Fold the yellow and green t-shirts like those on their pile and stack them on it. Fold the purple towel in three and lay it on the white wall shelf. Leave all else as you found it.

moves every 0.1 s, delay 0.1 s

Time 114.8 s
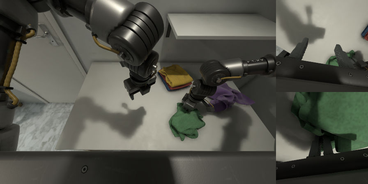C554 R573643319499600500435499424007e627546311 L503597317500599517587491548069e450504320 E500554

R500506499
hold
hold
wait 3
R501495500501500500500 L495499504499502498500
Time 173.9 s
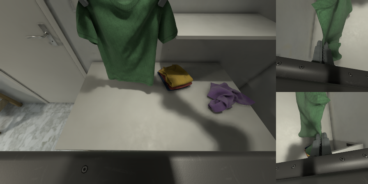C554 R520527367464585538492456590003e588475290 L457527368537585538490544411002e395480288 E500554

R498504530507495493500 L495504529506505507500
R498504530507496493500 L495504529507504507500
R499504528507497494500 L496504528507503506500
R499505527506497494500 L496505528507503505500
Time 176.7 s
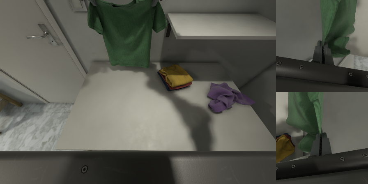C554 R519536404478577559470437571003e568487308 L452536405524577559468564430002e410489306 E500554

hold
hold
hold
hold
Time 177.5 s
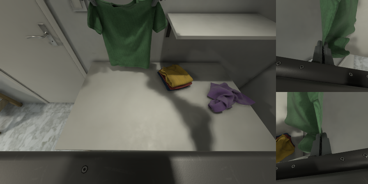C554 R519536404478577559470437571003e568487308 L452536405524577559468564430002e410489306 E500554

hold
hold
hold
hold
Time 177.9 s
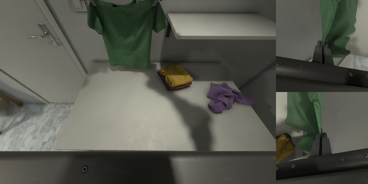C554 R519536404478577559470437571003e568487308 L452536405524577559468564430002e410489306 E500554

hold
hold
hold
hold
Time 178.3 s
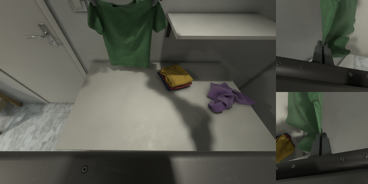C554 R519536404478577559470437571003e568487308 L452536405524577559468564430002e410489306 E500554

hold
hold
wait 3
R501507495 L501507495
R502515489499501501500 L502515489499499499500
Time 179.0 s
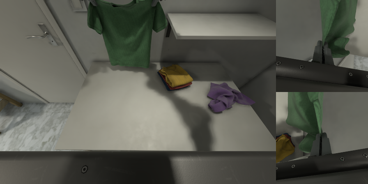C554 R519536404478577559470436571003e569487308 L452536405524577559468564430002e409489305 E500554

R503521484498502501500 L502521484498498499500
R504524481498502501500e520504501 L502524481498498499500
R503525479498501501500 L503525479498499499500
R503525478497501501500 L503524478497499498500
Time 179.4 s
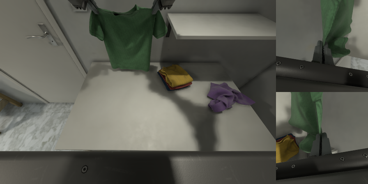C554 R521545397478578558473438573003e577488308 L453545398524578558471562428002e402491304 E500554

R503523477496502501500 L503522477496498499500
R503522475496502501500 L502522475496498499500
R502521473496502501500 L502522473496498499500
R502521471496502501500 L501522471496499500500
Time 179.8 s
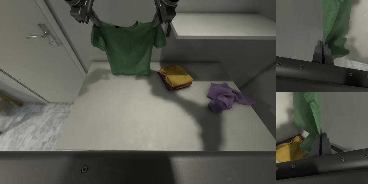C554 R522555388478580555475441577003e583488307 L454554389524580555474559424002e397492303 E500554

R502522470495502500500 L501522470495499500500
R502522470494501500500 L501522470494498500500
R501522469494501500500 L501522469494498500500
R502523469494502500500 L501523469494498500500
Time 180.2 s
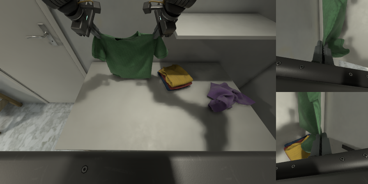C554 R522564376479584550478446581003e587489307 L455564376522584549476554419002e393494301 E500554

R502523470494502500500e503500499 L501522470494498500500e495501498
R501523470494502500500 L501523470494498500500e497501499
R501523472494502500500 L501523472494498500500e497502500
R501524473493502499500 L501524473493498500500
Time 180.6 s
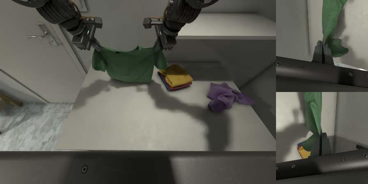C554 R522573363480588544480452586003e588490307 L455573364521588543478548415002e391495301 E500554

R502524474493502499500 L501525474493498501500
R501525474493502499500 L500525474493498501500
R501525474492503499500 L500525474492498501500
R501525474492503499500 L501525474492498501500
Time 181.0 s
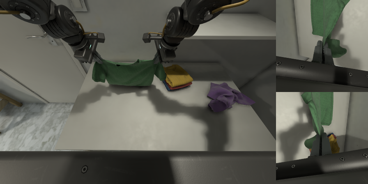C554 R523583352482592536482461590003e587492309 L455583353519592535480539410002e391497303 E500554

R501525474492503499500 L501526474492497502500
R501526475492502498500 L500526475492497502500e508504509
R501526475491502498500 L500526475491497502500
R501527475491503498500 L500526475491497502500
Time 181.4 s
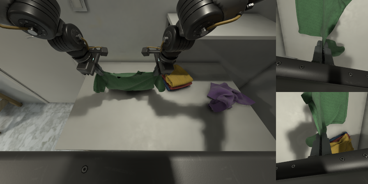C554 R523594342485595526485472595003e585497313 L455594343516595525483528405002e393500307 E500554

R500526475492503498500e491511509 L500526476491498502500
R500526476492503498500e490511509 L500526476492498502500
R500527475492503498500e491513511 L500526475492497502500
R501527476492503499500e492516512 L500526475492497502500e505519515
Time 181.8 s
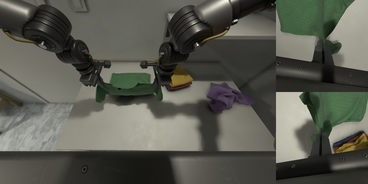C554 R523605332489598515489484598003e581502318 L455605333512598514486516402002e397504311 E500554

R501527476492502499500 L501528476492497502500e502526517
R500528476492502498500 L500529476493498502500
R500529476493502497500 L500529476493498502500
R500529476493503497500 L500529476493497502500
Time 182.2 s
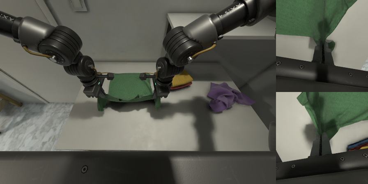C554 R523618321492600503493496600003e577510323 L455618321508600503490504401002e399514318 E500554

R500528476493503498500 L500528477493497502500
R500528477493502498500 L500528477493498503500
R500526478494502498500 L500526477493498503500
R500524478494503497500 L500524477494498503500
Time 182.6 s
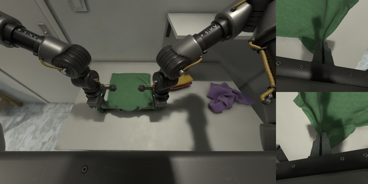C554 R523628312495600495496505600003e572520327 L455628313505600495493495400002e403523324 E500554

R500523476495503497500e483520507 L500523477495497503500
R500521476496502497500 L500522476496497503500e508529511
R500518478496502498500 L500518478497498502500e506528508
R500514483497502498500 L499514482497499502500
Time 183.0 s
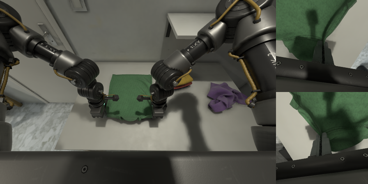C554 R523639302499599488500512599003e565528330 L455639303501599488498488401002e407534328 E500554

R500508489 L500508490
R501503495499500499500
R500500499
hold
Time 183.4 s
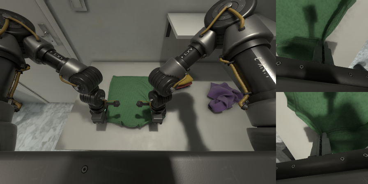C554 R523641299500599486501514599003e563530331 L455640300500599486498486401002e409537329 E500554

hold
hold
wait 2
R500500499500500500505 L500500498500500500505
R500500498499500500512 L499500497499500500512
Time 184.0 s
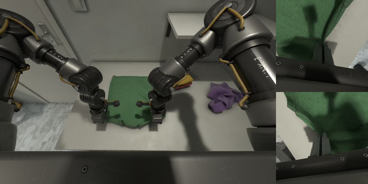C554 R523641299500599486501514599003e563530331 L455640300500599486498486401002e409537329 E500554

R500499497498500500500 L500500497498500500500
R500499497498500500515 L500499497498499500512
R500499497498500500500 L500499496498499500500
R500500496497500500508 L500499495497500500508
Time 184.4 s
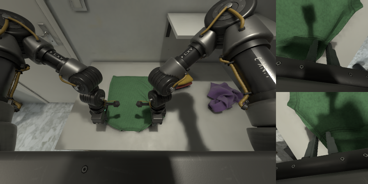C554 R523640298500599484501516599024e564531331 L455640299500599484499484401024e408537329 E500554

R500500495497500500500 L500500495497501500500
R501499494497500500504 L500500495497500500504
R500499494497500500500 L500499494496500500500
R500499492496500500500 L500499492496500500500
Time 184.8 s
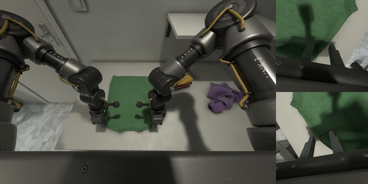C554 R523640296500598479501521598037e565531331 L455640296500598479499479402036e408537329 E500554

R499499488494500500500 L500499488494500500500
R499498484492500500503 L500498484493500500503
R499497484492500500500 L501497484492500500500
R501496487493500500500 L500495486493500500500
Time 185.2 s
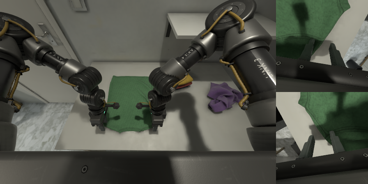C554 R523640291500596471501529596040e566533331 L455640292500596471499471404039e407539329 E500554

R504490492494500500500 L498490493494500500500
R506483498496500500500 L495483499496500500500
R508477502497500500500e515478495 L492478502497500500500
R510476504498500500503e518476494 L489476503498500500503
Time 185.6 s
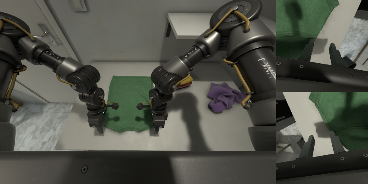C554 R524634288500593464501536593040e571529330 L454634289500593464499464407039e403534326 E500554

R511479506499502500500e519479493 L488479505499498501500
R513484507500504499500 L488483507500496501500
R515486510501507498500 L487486510501493502500e484482488
R516487512502510497500 L485487512502491503500
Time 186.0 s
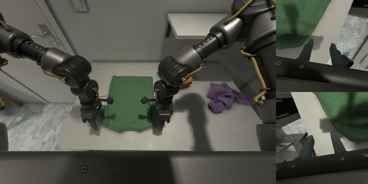C554 R529626291499593463505537593043e579522327 L449626292501593464502464407042e396527322 E500554

R518488514503512496500 L483488514503488504500
R520489515503514495500 L483488516503485505500
R520489517504516495500 L483489517503484505500
R520490517504518494500 L482490518504483506500
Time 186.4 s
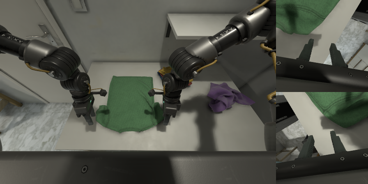C554 R537622297498594467524532592043e589516323 L442622298501594467522468408042e388521316 E500554

R520490518504518494500 L482491518504482506500e481499486
R519491518504518494500 L483491518504481506500e481502487
R518492517504518494500e523499491 L484492517504482506500
R517493516504517495500 L485493516504484506500
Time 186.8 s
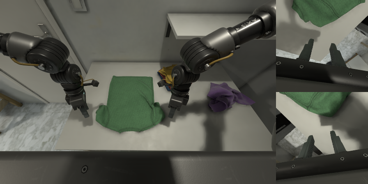C554 R545618304498596473549524584043e598513319 L435618305502596473547475415042e381521310 E500554

R516494514503515495500 L487494515504485505500
R515494513503513495500 L489495513503486504500
R511495510503511496500 L489496511502489503500
R508496508502508498500 L491496508502492503500
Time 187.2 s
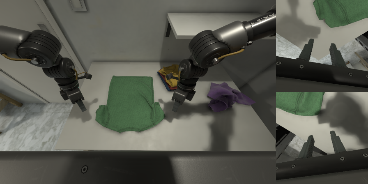C554 R551615310499597478567517572043e603511316 L429615311501597478565483426042e377519307 E500554

R505498505501505499500 L496497504
L500499501501498501500
hold
hold
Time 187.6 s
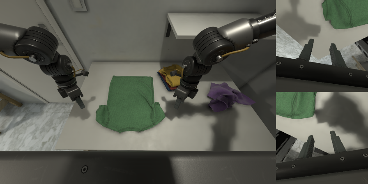C554 R553614311499598479572515568043e604511315 L428614313500598479570485430042e377518306 E500554

L499500500
hold
L502500501
R499502499500503499500 L509500505502499499500
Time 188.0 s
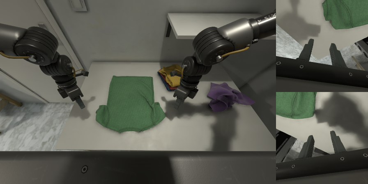C554 R553614311499598479572515568043e604511315 L428614313500598479570485430042e377518306 E500554

R497503499501506499500 L517501511504498499500
R496504499502509499500 L524502515506497499500
R496505500502511498500 L530501518507496499500
R496505499502513498500 L533501520508495498500e524495515
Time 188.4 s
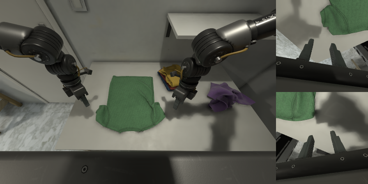C554 R552616311499598481578513561043e603512316 L436615317502599486572489431042e383518311 E500554

R495505499502514498500 L536501522508495498500e527497517
R494506498502515498500 L538502523509495498500e530499518
R494507499502515498500 L541502525510495498500
R494507499502516498500 L542502526510495497500
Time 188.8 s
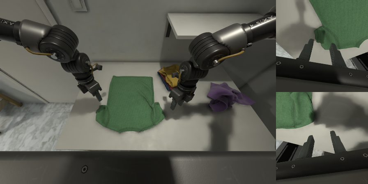C554 R550618311499599484589508544043e601514318 L451616327505600497577495436042e396518318 E500554

R494507499502516497500 L543502527510494497500
R494507498503516497500 L544502528511494497500
R494507498503516497500e489502506 L544502528511494497500
R494508499503516498500e489502505 L544503528511495497500
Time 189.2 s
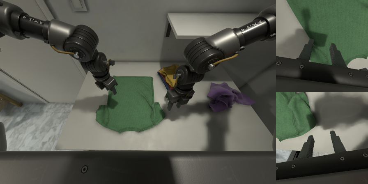C554 R547621310499599488597504523043e597516320 L468617338508599512581501442042e411519325 E500554

R494508499502516498500e490504506 L543503529511495497497
R494508498502514499500e489505505 L541504528510495497500
R493508499502513499500 L539503529509495496500
R494508499502512499500 L536504527509495496500e531509506
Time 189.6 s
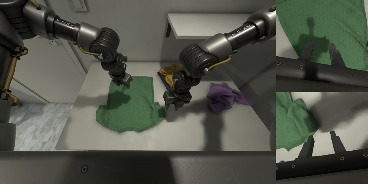C554 R545625310499600491600501502043e592518323 L486618349511596527586505449039e427523329 E500554

R494507499502511498500 L534504528509496495500e530508504
R494508499503510499500 L534506529509496495500e528512504
R494509498503510499500 L534509530508496495500e527516504
R494509499502509500500 L535513532508496495500
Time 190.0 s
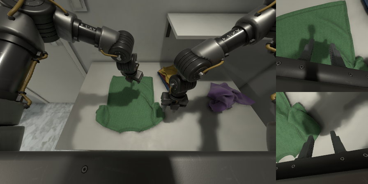C554 R542628309500600494599499486043e588520325 L501620361515591538589505455039e439527331 E500554

R494509499502509500500 L536515535509496494500
R494509499502509500500 L535517535509496494500
R494510499503508500500 L533518533509496494500
R494510500502507500500 L528519530508496495500
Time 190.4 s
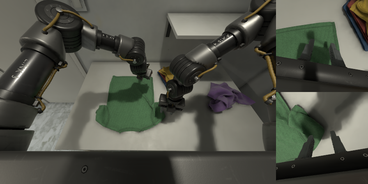C554 R540632309500600497596499473043e583523327 L516627374519585549592502460039e451538332 E500554

R495510499502506500500 L524518526507497496500
R497509499501505500500 L518517519505498497500
R498509499501503500500 L512515513504499498500
R498510500 L505513507
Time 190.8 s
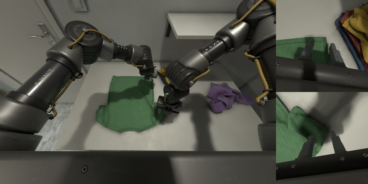C554 R538636309500600499594500465043e581527329 L525634384521580556593500464039e459548331 E500554

R499510500 L501512503
R500510500 L500512500
R500511500e501515503 L500511500
R500511500e503518503 L499510500
